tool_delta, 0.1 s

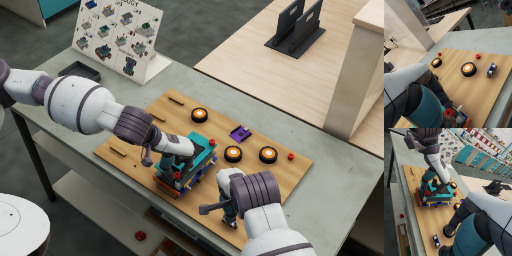R 84 915 594, 0 100 0, -11 0 99, 13, tips 21 34 153, 23 81 155, 8 54 93. L -45 1015 784, -3 100 -2, -92 -3 -40, 6, tips 20 -37 154, 25 -71 156, 9 -56 87. Base. Camera 1905, 0 72 69, 100 0 0

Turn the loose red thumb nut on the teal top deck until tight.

R500500500500500500499t500500500i500500500m500500500 L500500500500500500494t496485497i505513496m500500500 B500500500
